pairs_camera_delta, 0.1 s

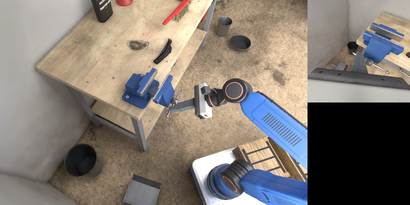R 80 29 845, -77 25 59, 7 -88 46, 0. Camera 825, -3 -47 -88

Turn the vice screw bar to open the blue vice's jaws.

position x=+1 y=+19 z=+35 rotation rx=-0.6 ry=-0.4 rz=-0.3 grip=+1
